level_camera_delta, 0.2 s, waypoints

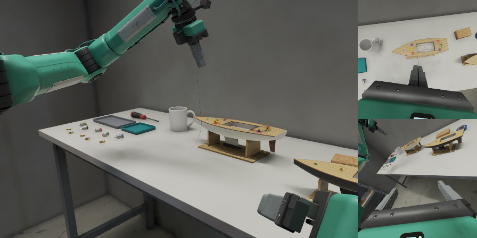R 133 178 233, -1 43 90, 89 42 -19, 110. L 64 49 870, 33 92 22, 45 5 -89, 1. Camera 1153, -1 25 97, 100 4 0

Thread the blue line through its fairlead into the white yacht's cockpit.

R500500500500500500500 L520480503486459490504
